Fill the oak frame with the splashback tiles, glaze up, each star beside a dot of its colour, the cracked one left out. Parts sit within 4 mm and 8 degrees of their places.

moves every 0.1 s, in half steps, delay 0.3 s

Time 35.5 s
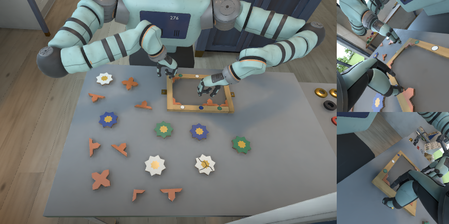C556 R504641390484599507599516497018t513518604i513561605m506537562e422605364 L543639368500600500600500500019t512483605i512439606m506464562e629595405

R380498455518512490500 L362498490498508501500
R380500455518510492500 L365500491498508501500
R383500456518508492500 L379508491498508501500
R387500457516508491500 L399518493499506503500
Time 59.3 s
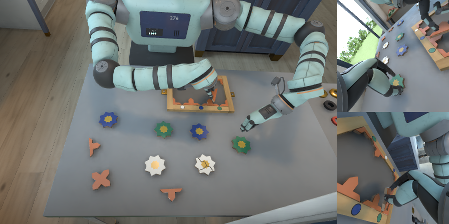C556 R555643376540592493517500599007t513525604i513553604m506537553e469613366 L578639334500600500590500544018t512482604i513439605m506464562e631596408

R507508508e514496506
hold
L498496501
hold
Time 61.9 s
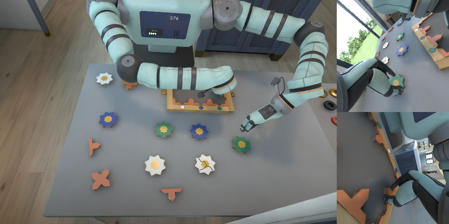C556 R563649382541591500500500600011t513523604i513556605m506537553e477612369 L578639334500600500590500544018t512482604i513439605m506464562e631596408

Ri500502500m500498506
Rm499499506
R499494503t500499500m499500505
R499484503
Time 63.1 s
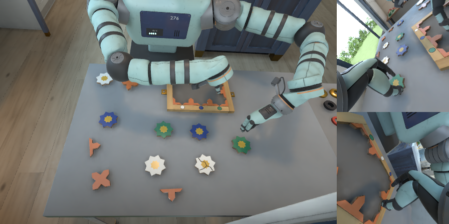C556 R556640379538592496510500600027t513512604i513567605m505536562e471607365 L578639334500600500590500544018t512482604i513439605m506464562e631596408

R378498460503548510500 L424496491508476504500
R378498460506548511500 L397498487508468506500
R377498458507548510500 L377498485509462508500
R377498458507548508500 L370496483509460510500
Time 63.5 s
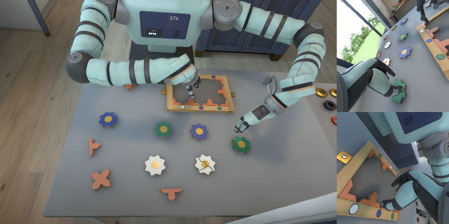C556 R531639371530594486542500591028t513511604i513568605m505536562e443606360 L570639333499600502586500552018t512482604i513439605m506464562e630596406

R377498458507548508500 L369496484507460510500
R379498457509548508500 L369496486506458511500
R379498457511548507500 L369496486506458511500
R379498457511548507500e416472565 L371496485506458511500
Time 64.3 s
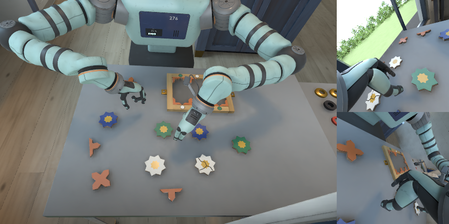C556 R474639351507599485594499535028t513511604i513568605m505536562e388596385 L511639326480598509538499593018t512482604i513439605m506464562e598600372

R381498458509546501500 L372498487500460513500
R384498460511546501500 L376498488498460513500
R390496458511546501500 L381500488498460513500
R402496462508540499500 L393510488497464511500
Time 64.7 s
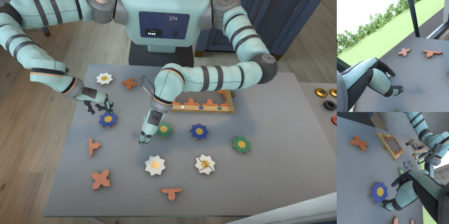C556 R447640341501600491600499500028t513511604i513568605m505536562e378591399 L482639322470595503508499600018t512482604i513439605m506464562e571600363

R417496470504534501500e493488517 L408520490497470509500
R436496479504526501500 L433528494496476508500
R457496484503518501500 L455528498497484505500
R477496493501510502500 L477524499499490504500
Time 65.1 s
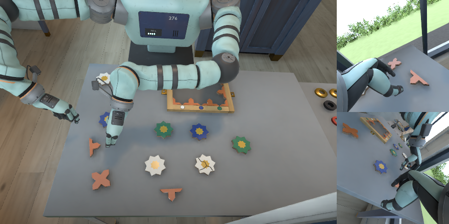C556 R426640334500600498596499472028t513511604i513568605m505536562e375589405 L460641319463593495484499599018t512482604i513439605m506464562e549600363

R491496497500506500500 L491518499
R500496500500502500500 L498508501
hold
L503498503
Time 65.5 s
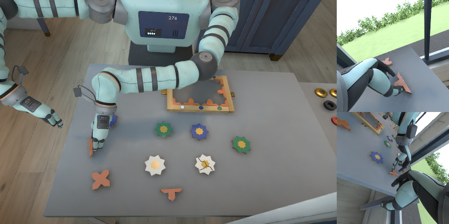C556 R417639331500600500592500460028t513511604i513568605m505536562e374588408 L451648318461591490473499596018t512482604i513439605m506464562e534604368

hold
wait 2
L505496503
R507496502
L505496503
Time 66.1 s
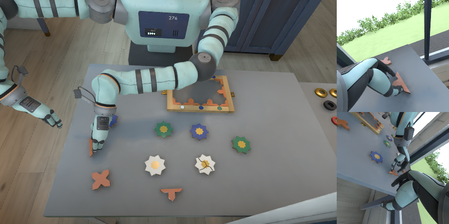C556 R417639331500600500592500460028t513511604i513568605m505536562e375588408 L451648318461591490473499596018t512482604i513439605m506464562e534605368

hold
hold
L503502503
L504508505t500497500i500502500e496500501
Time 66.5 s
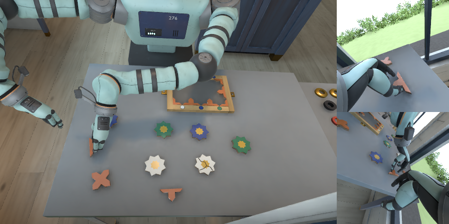C556 R418639331500600500592500460028t513511604i513568605m505536562e375588407 L451648318461591490473499596018t512482604i513439605m506464562e534605368

L504510505t500495500i500505500
L503508503
L503508503t500496500i500505500
L503504501t500496500i500504500
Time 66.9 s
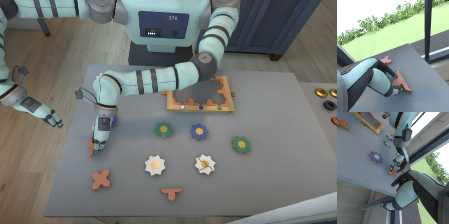C556 R418639331500600500592500460028t513511604i513568605m505536562e375588407 L451650318461591490473500596015t512480604i513441605m506464562e535605368

Li500503499
Lt501493498i501507498m500500498
Lt501490497i502510497m500500497
Lt500494498i501506498
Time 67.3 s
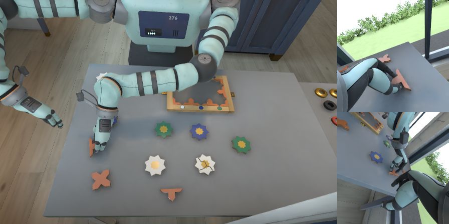C556 R418639331500600500592500460028t513511604i513568605m505536562e375588407 L451652318461591490474499596010t513476604i513445605m506464562e534606368

Lt500498499i500503499m500500497
Lm500500497
hold
Lt500496500m500500498
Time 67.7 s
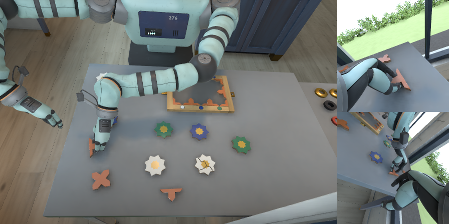C556 R418639331500600500592500460028t513511604i513568605m505536562e375588407 L451652318461591490473499596008t513475604i513447605m506464559e534606368

hold
hold
L503484503
L503470503
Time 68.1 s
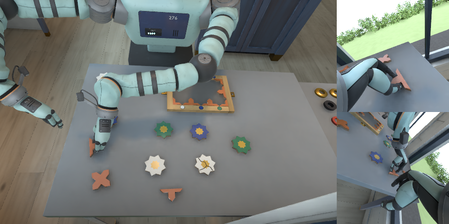C556 R418639331500600500592500460028t513511604i513568605m505536562e375588407 L451652318461591490473499596008t513476604i513447605m506464557e534606368

L507458508497502499500
L518454515500508500500
L539462529500520500500
L563476547500532500500t501495498i501505499
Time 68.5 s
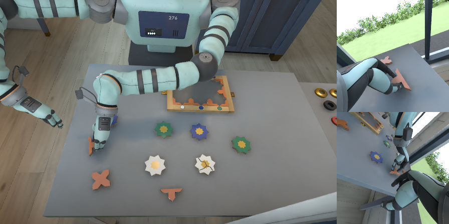C556 R418639331500600500592500460028t513511604i513568605m505536562e375588407 L452647319461591489474500597008t513476605i513446605m506464556e536603367

L584486563500542500500t501493498i501506499m500499499e625500483
L597494574502550499500i501507499m500499498
L603498578502554499500t500492498i501508498
L604498580502556499500t501491498i502509498m500500498
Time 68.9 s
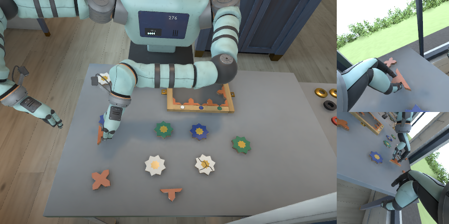C556 R418639331500600500592500460028t513511604i513568605m505536562e375588407 L464641328459591497496501600008t513475604i513446605m506463556e556601363

L602498581502556499500t501490497i502510497
L601500579502556499500m500500498
L601500579502556499500i501510497
L602498581502556499500
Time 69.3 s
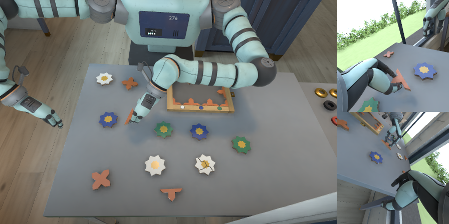C556 R418639331500600500592500460028t513511604i513568605m505536562e375588407 L486641345462591514535501594007t513475604i514447605m506463554e586604367

L602498581502556499500
L601498579502556499500
L599498579502556499500
L599498579502554499500
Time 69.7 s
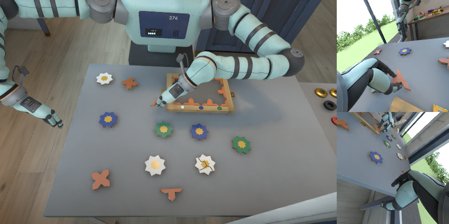C556 R418639331500600500592500460028t513511604i513568605m505536562e375588407 L509641362471592527570501572007t513474604i513447605m506463552e611602381

L597498578504554499500
L594500575504554499500
L585504567502548499500
L572510559502540499500
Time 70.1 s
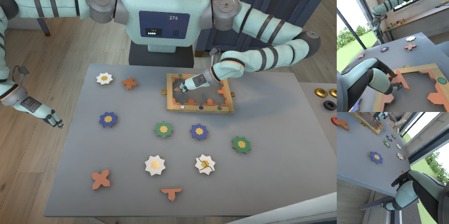C556 R418639331500600500592500460028t513511604i513568605m505536562e375588407 L531641379484592537592500538007t513474604i513447605m506463552e627597400

L555514545502532499500
L540516531502524499500
L523514520502514499500
L512510511502506499500t502492498i501508498
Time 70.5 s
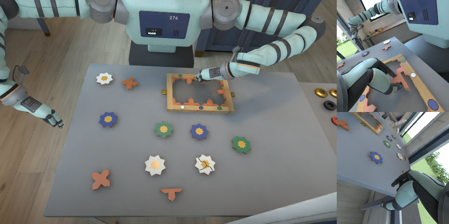C556 R418639331500600500592500460028t513511604i513568605m505536562e375588407 L547644391496592540600500509007t513474604i513447605m506463552e632593413

Lt501495499i500505499
Lt501497499i500504499m500500502
hold
Lm500500503
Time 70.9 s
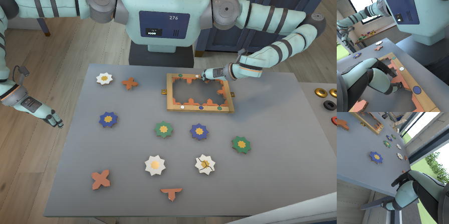C556 R418639331500600500592500460028t513511604i513568605m505536562e375588407 L550646394499591541600500503008t513475604i513446605m506463552e633593415

Lt500496499
hold
L499498503
hold
L498498501
hold
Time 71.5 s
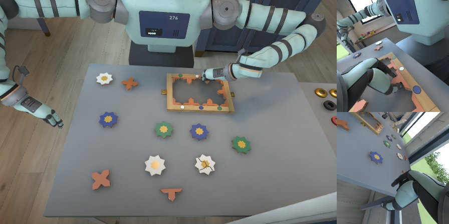C556 R418639331500600500592500460028t513511604i513568605m505536562e375588407 L550646394499591541600500503008t513475604i513446605m506463555e633593414

L501498502
hold
L501500502498502501500
L501504502498506501500
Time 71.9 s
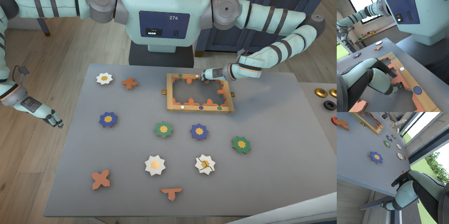C556 R418639331500600500592500460028t513511604i513568605m505536562e375588407 L550646394499591541600500503008t513475604i513446605m506463556e633593414

L503508503500506500500
L503512503
L501510504
L499504504
L499500504t500498500i500502500
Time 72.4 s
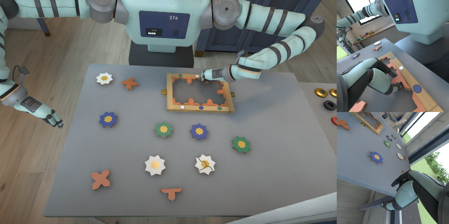C556 R418639331500600500592500460028t513511604i513568605m505536562e375588407 L550648394500591541600500499008t513475604i513446605m506463556e633595413

L499498504t500499500i500499500
Lt500501500
L501498504t500502500i500498500
R504498501500502500500 L501498502t500503500i500498500
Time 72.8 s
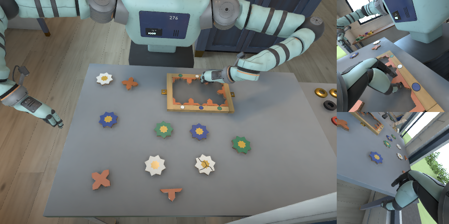C556 R418639331500600500592500460028t513511604i513568605m505536562e375588407 L550650394500591541600500500009t513476604i513446605m506463556e633595413

R509498495500506500500 L499496498t500503500i500497500
R527496479500516500500 L501496497i500497500m500500501
R549496457500528500500 Lm500501504
R572496437500540500500 Lt500501500m500500505
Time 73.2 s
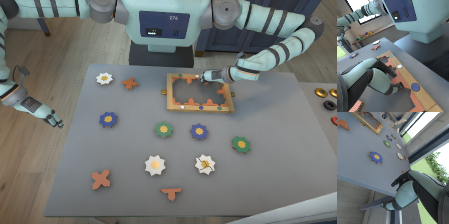C556 R419639330500600500591500459028t513511604i513568605m505536562e375588407 L550650394500591541600500500012t513478604i513444605m506463556e633595413

R592496422498552501500 Li500499500m499500505
R603496414498558501500
R602496412498560501500
R595502417497556499500
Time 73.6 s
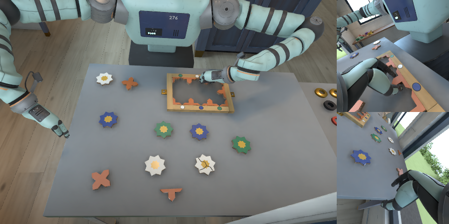C556 R430640319500600501579501438028t513511604i513568605m505536562e381591395 L550649394500591541600500500015t513480604i513441605m506463560e633595413

R584512429496548499500e583500425 Lm500500501
R566520445496540501500
R548526459496530501500 L499496503
R531526473498520501500
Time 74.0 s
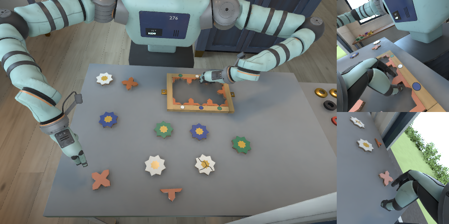C556 R449640302500600502550501414028t513511604i513568605m505536562e393591381 L550649394500591541600500499016t513480604i513441605m505463562e633595413

R515522487498510501500
R505512496
hold
R499498503
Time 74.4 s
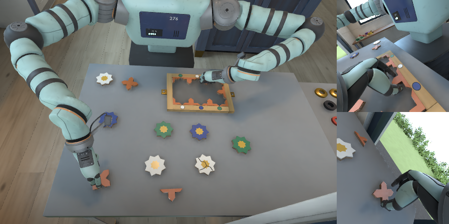C556 R461647292499600501528501404028t513511604i513568605m505536562e406593370 L550649394500591541600500499016t513480604i513441605m505463562e633595413

hold
R499498503500502500500
hold
hold
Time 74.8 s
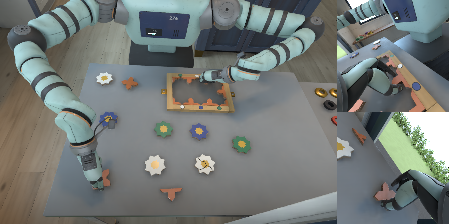C556 R461648291499600500528500404028t513511604i513568605m505536562e407594370 L550649394500591541600500500016t513480604i513441605m505463562e633595413

R496496501499500498500 L499488503
R496498501 L501478502
R496504501 L503468495497498499500
R499510503t500503500i500497500 L505464484496494499500
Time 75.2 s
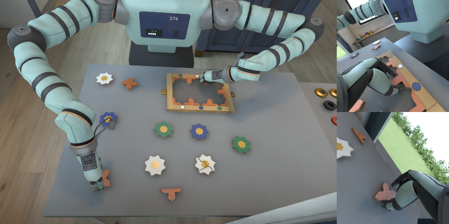C556 R461648291500600500527500404028t513511604i513568605m505536562e407594370 L550649394500591541600500500016t513480604i513441605m505463562e633595413

R499510503t500506500i500495500 L517470455492486501500
R499508503 L528482426487478500500
R501506502t500505500i500495500 L538490402482470497500
R501504502t500504500i500496500 L545494385480464496500
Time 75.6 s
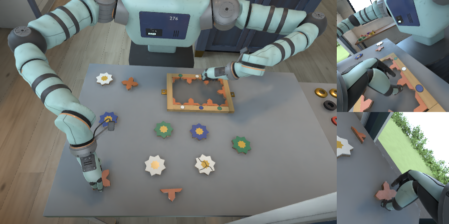C556 R461650291500600500527500404025t513513604i513565605m505536562e406595370 L552642388498593537600500505016t513480604i513441605m505463562e633591415

R499500503t501500500i500500501 L546496376477462495500
Rt500504500i500497500 L545498374476462491500e491506473
Rt500504499i500495499m500500497 L546498376478462490500e490510468
Rt500503499i500496499 L543498381480462490500
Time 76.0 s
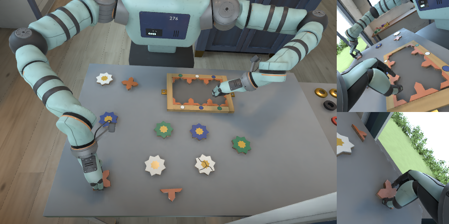C556 R461652291500600500527500404019t513517604i513562605m505536562e407596370 L561641363493597523596500530016t513480604i513441605m505463562e633591414

Rt500505499i500495499 L537504393482466489500
Rm500500497 L533508407482472489500
L524514431486478490500
Rt500506499i501495499 L517516455491484492500
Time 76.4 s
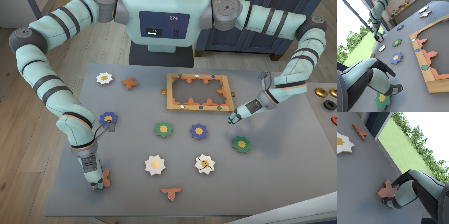C556 R461652291500600500527500404018t513518604i512561605m505536559e407596370 L570642337495600508584500554016t513480604i513441605m505463562e630594407

Rm500501498 L508512474492490496500
Ri501494499 L503508489
L501504496497498499500
Rt501506499m500500499
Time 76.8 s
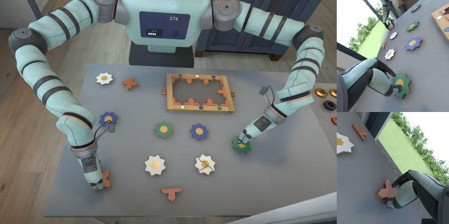C556 R461652291500600500527500404017t513519604i513561605m505537557e406595370 L575646325499600501577500564016t513480604i513441605m505463562e628597403

hold
Rt501507499i501494499m500500499
Ri501493499
Rm500500499
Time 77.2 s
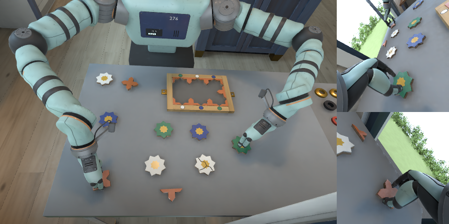C556 R461652291500600500527500404018t513519604i513560605m505537555e406595370 L575647324500600500576500564016t513480604i513441605m505463562e628598402

R497496503 L499496503
Rt500507499m500500499
hold
Rt501508499i501492499 L499496503
Rm500501499
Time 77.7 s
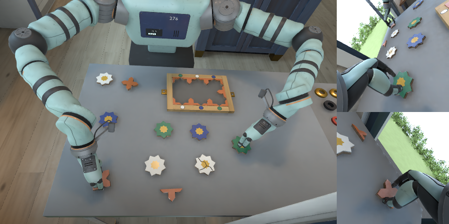C556 R461652291500600500527500404017t513519604i513560605m505537554e406595370 L575646324500600500576500564016t513480604i513441605m505463562e628598402

hold
Lt500501500i500499500
Lt500508501i500491501
Lt500518502i500482501
Lt500526500i500477500
Lt500523498i500479497
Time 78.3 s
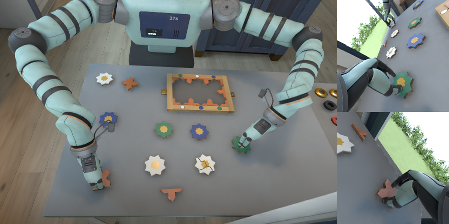C556 R461652291500600500527500404018t513519604i513560605m505538553e406595370 L575646324500600500576500564016t513480604i513440606m505463562e628598402

Lt500515497
hold
hold
hold
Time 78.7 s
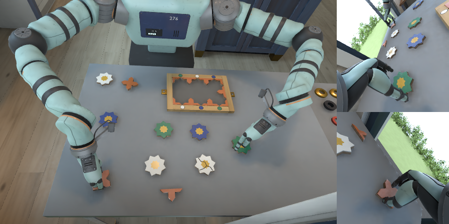C556 R461652291500600500527500404018t513519605i513560605m505538553e406595370 L575646324500600500576500564055t513506605i513415605m505463562e628598402

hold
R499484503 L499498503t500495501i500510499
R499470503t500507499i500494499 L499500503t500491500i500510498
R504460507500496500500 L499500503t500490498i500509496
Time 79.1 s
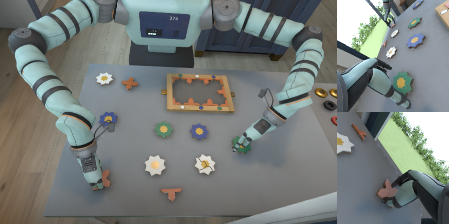C556 R461652291500600500527500404018t513519605i513560605m505538553e406595370 L575646324500600500576500564061t512511603i513411604m505463562e628598402

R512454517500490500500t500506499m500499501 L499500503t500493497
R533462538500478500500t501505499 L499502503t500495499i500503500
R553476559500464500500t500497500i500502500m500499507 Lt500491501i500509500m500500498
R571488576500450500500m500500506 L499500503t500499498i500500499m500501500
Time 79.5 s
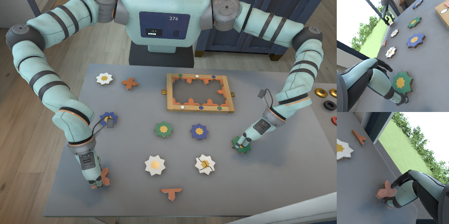C556 R462644293500600500530500405012t513523604i513557605m505538553e405592371 L575647324500600500576500564045t513500602i513423601m505463562e628598402

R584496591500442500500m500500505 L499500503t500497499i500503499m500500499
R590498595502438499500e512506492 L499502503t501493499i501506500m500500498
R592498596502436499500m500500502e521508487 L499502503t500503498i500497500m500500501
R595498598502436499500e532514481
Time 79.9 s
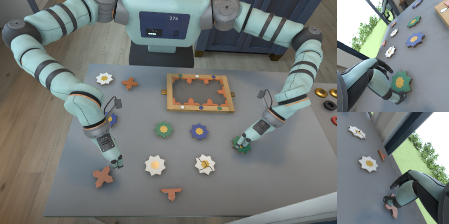C556 R477641308500600499561500421015t513521604i513558605m505537559e404591372 L575648324500600500576500564038t513496601i513426600m505464562e628598402

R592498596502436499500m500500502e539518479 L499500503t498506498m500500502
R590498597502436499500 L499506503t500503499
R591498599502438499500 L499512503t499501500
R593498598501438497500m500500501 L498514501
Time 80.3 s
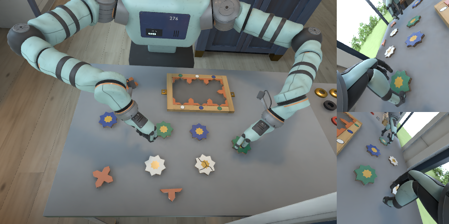C556 R497641328499600499591500458015t513520604i513559605m505537561e410593368 L575649324500600500576500564041t513497600i513424600m505464562e628599402

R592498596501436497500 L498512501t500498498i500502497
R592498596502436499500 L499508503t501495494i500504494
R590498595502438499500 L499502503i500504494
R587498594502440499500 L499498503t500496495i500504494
